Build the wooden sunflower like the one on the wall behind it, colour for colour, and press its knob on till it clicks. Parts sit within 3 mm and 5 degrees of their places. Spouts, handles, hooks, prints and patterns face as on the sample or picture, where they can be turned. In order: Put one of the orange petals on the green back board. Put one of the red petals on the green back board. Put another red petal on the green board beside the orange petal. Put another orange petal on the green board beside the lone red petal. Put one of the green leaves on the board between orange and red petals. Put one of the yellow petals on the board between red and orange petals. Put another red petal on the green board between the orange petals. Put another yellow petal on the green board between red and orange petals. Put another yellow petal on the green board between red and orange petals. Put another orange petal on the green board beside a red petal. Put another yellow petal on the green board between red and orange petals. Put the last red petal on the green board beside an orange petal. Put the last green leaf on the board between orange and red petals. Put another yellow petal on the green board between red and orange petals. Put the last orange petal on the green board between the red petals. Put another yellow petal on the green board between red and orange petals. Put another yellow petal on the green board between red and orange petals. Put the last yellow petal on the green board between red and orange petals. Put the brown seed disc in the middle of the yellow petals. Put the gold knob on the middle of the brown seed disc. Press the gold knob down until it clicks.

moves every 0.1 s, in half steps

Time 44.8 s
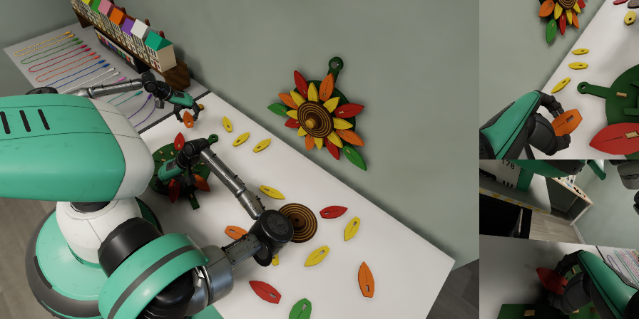C552 R439701376500600499401499490038t515521624i523574625m506575625r490543556l478541551e517663320 L442695458501600501404501472038t515482624i523429625m506429625r490457556l478458551e343641414

hold
hold
L500500500
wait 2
R502500499502498503500
R502504499501496506500
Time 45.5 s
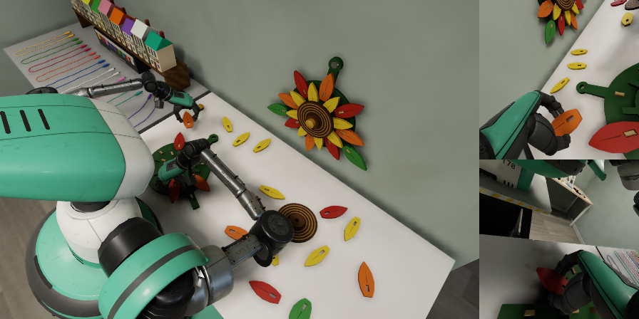C552 R439701376499600500401498489038t515521624i523574625m506575625r490543556l478541551e518664319 L442695458501600500404501472038t515482624i523429625m506429625r490457556l478458551e343641414

R502506499501494506500
R502508499500494504500
R501508497
R501508497501500502500
R500508500
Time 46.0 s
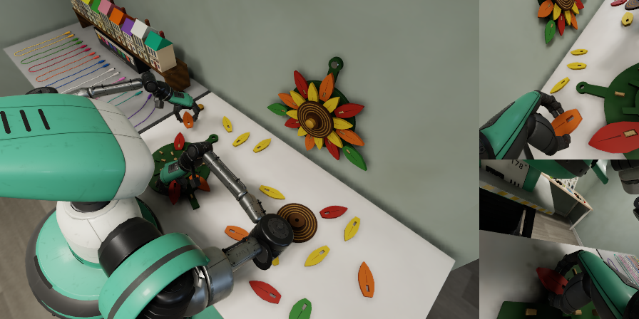C552 R440703375495600500401495486038t515521624i523574625m506575625r490543556l478541551e517666318 L442695458501600500404501472038t515482624i523429625m506429625r490457556l478458551e343641414

R500508500
R499506498
hold
hold
R500500500
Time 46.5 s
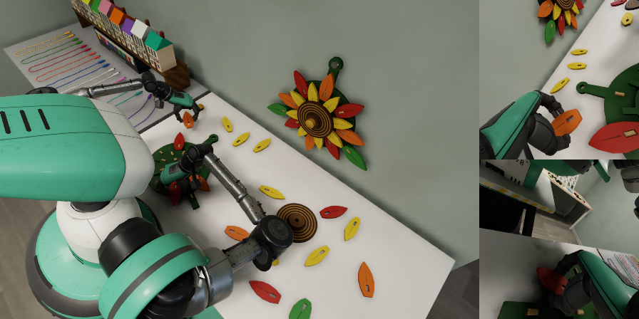C552 R440705375495600500401495486038t515521624i523574625m506574625r490543556l478541551e517666318 L442695458501600500404501472038t515482624i523429625m506429625r490457556l478458551e343641414

hold
hold
R500502500t500508499i500496500m500496499
Rt500503500i500499500m500498500
Rt500499500i500501500m500501500
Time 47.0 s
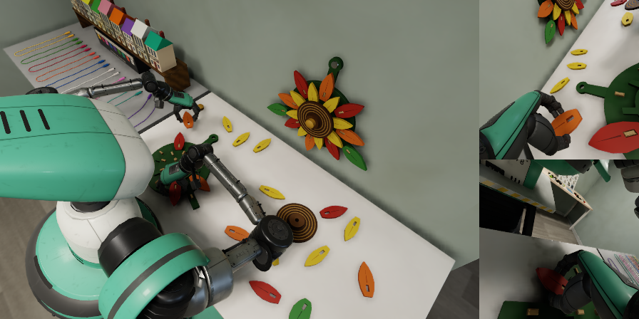C552 R440705375495600500401495486040t515520624i523575625m506575625r490543556l478541551e517666318 L442695458501600500404501472038t515482624i523429625m506429625r490457556l478458551e343641414

Rt500499500
Rt500498500i500502500m500502500
Rt500498500i500503500m500503500
R500488500t500493500i500506500m500506500r500499501l500499501 L501498497500506500500
R502476499t500492500r500499502l501497503 L503498494500512500500
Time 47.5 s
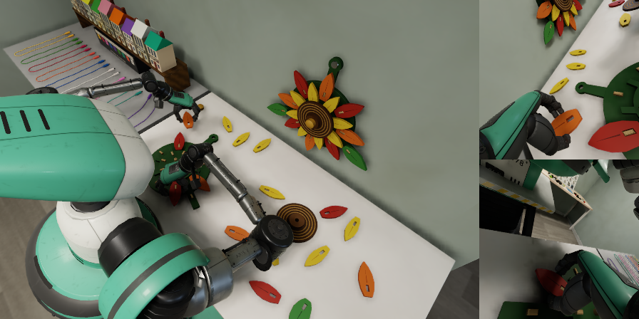C552 R440704376495600500401495486050t515515624i523580625m507580625r490542556l478541551e517666318 L442695457501600500403501475038t515482624i523429625m506429625r490457556l478458551e343642415

R502460496t500494500r500498506l500498505 L506500487500518500500
R506450494500504500500t500498500r500499504 L509500481500524500500
R521454481499510498500r500497504l500500502 L512500474500526500500
R540466462499514498500r500498503l500501503 L515500470500526500500
R561482443499516498500r500499503e552486423 L517500466500526500500
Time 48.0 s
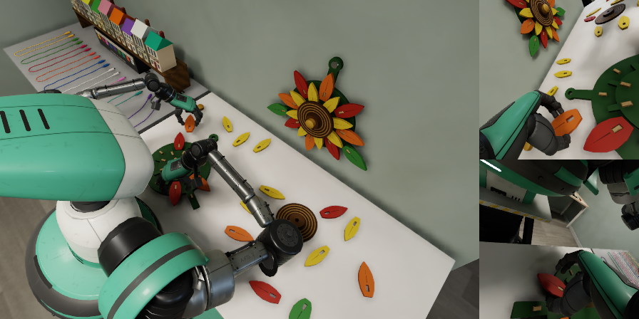C552 R445694370496600501400496494055t515511624i523582625m507582625r490539563l478540557e522663313 L445695451501600500400501496038t515482624i523429625m506429625r490457556l478458551e345645415

R576492432500518500500 L516498468500528500500
R582496426500516500500r500501501l501500501 L516500468500528500500t500489498i500506499
R582498426499516498500r500501502l501499502 L515500470500526500500
R582500426499516498500l500500501 L517500469500526500500
R582500426497516499500l500499501 L515500470500526500500
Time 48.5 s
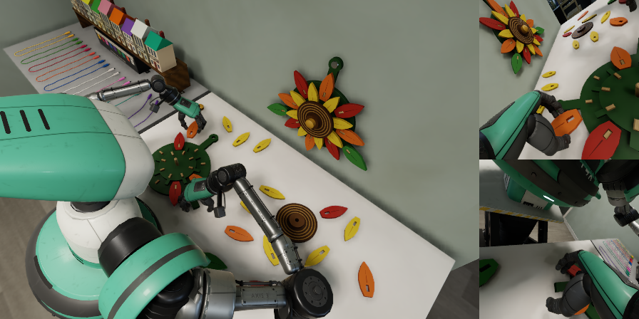C552 R467693351496600502400496509055t515511624i523582625m507582625r490540566l478540559e533659283 L449695443501600501402501521038t514482624i524429625m506429625r490457556l478458551e348649417

R583500425497516499500e509460369 L516500468500526500500e518512508
R583500425497518499500 L516500468500526500500e518512508
R583500425499518498500 L516500468500528500500e521512508
R582500426499516498500 L514500469498528501500e523518507
R582500426497516499500 L515500470498526501500
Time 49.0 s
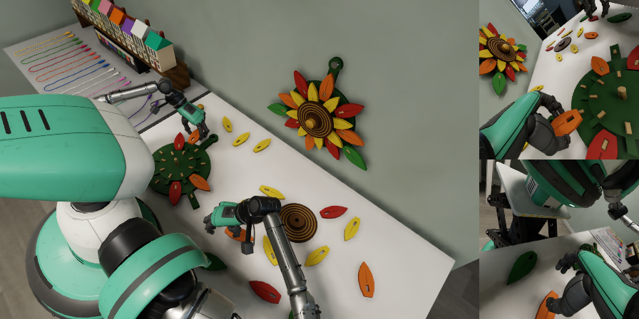C552 R488693331497600502403497524055t515511624i523582625m507582625r490540566l479539560e531646249 L453696435501600500410501544038t514482624i524429625m506429625r490457556l478458551e354653419

R583500425497516499500 L515502470500526500500
R583498425499516498500 L514506473500526500500
R583500425499516498500 L512508474500526500500
R582500426496518498500 L509512481500524500500
R582500426496518498500 L506512487500520500500
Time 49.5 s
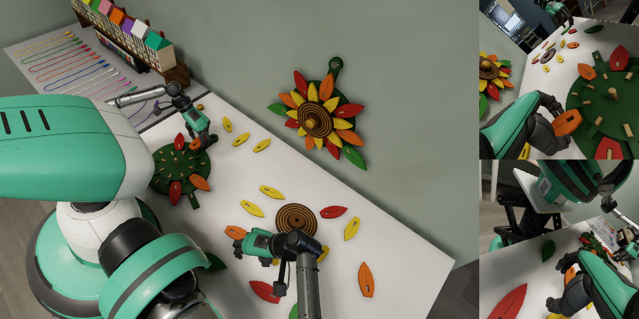C552 R509693312499600502408498539055t515511624i523582625m507582625r490540566l479539560e518629227 L456698429501600500422501563038t514482624i524429625m506429625r490457556l478458551e360658420

R582500426497516499500 L503508494
R582500423497516499500 L502502496500504500500
R582500426499516498500e464476475
R580504427499518498500e473486481
R576512432497518499500
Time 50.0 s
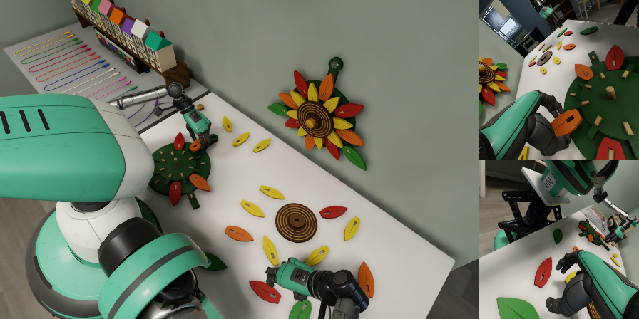C552 R531693293499600502415499553055t515511624i523582625m507582625r490540566l479539560e507620220 L457698428501600500425501566038t514482624i524429625m506429625r490457556l478458551e361659420

R566518438497516499500
R550522454497514499500
R534518471499512498500
R519512484
hold
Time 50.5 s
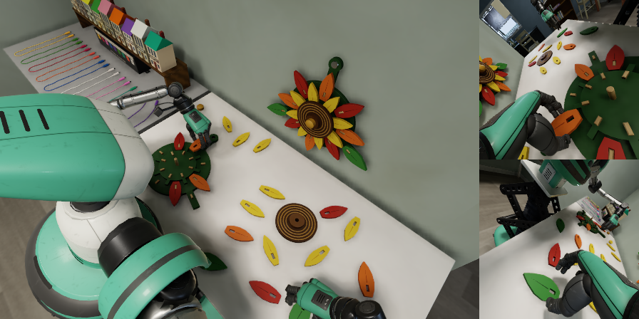C552 R541697283500600501421499561055t515511624i523582625m507582625r490540566l479539560e506620219 L457699428501600500425501566038t514482624i524429625m506429625r490457556l478458551e361659420

hold
hold
R500500500500502500500 Lt502489499m499506498
hold
hold
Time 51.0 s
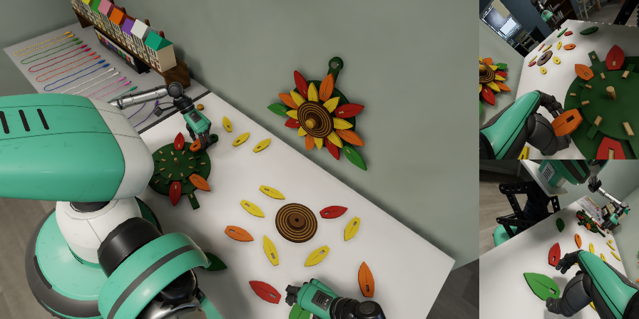C552 R541698283500600501421499562055t515511624i523582625m507582625r490540566l479539560e506620219 L457699428501600500425501566038t515482624i524429625m506429625r490457556l478458551e361659420

hold
R500504500t500498500i500502500m500502500 L498504501
R502510499 L498510504499500498500
R502522499 L498516504497498499500t500488498
R502530499i500501500 L498518501
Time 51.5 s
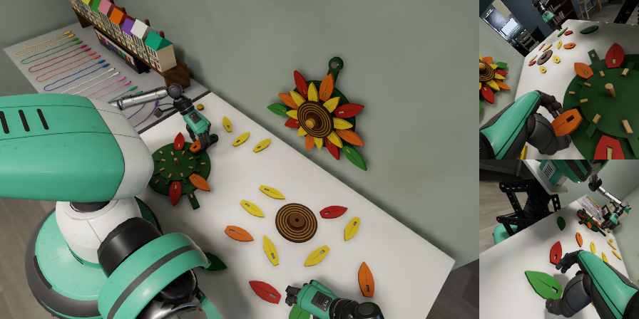C552 R541701283500600501421499562059t515510624i523583625m507584625r490540566l479539560e507620219 L456701428501600499424502565038t515482624i524429625m506429625r490457556l478458551e361659420

R502534499 L500516500
R502534499 L500514500
R500530500 L500512500
R498524501 L500510500
R500514500
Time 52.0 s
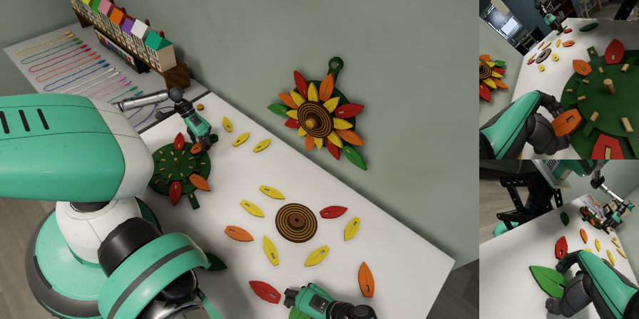C552 R541708283500600501421499562059t515510624i523584625m507584625r490540566l479539560e510622221 L456704429501600499424502565038t515482624i524429625m506429625r490457556l478458551e361660419

R499508498 L499502498
hold
L500500500
hold
hold
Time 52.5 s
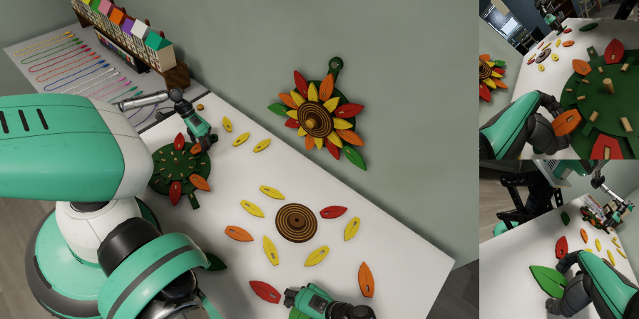C552 R541709283500600501421499562059t515510624i523584625m506584625r490540566l479539560e510623221 L456705428501600499424502565038t515482624i524429625m506429625r490457556l478458551e361660419

R502506499t500503500i500497500m500498500 L500502500t500491499i500504499m500504499
Rt500509500i500491500m500492500 L500504500t500497500i500502500m500501500
Rt500513500i500488500m500488500 L500504500t500501500i500499500m500499500
Ri500489500m500488500 Lt500501500i500499500m500499500
R499508498t500511500i500495500m500496500 L500496500t500502500i500498500m500498500
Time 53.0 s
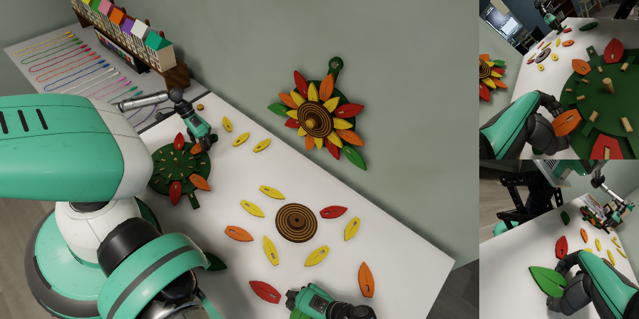C552 R542708283500600501421500562046t515514625i524575626m507575625r490540566l479539560e510623221 L456705428501600499424502565041t515483624i524427625m506427625r490457556l478458551e361660419

R499506498t500502500i500499500m499500500 L500490500t500503500i500498500m500498500
R499496498t500507499i500497499m500498499r500500498l500501498 L502484499t500505500i500493500m500494500r500501501l500501501
R500480500t501511498i500495499m500496499r500500497l501500497 L502480499t500503500m500494500r500501502l501503503
R499456503500498500500t501512498r500500497l501501497 L503470501t500501500r500502506l501502505
R492438507500494500500t501513498i499493499m500493498r500500497l501501497 L506462503r500501504
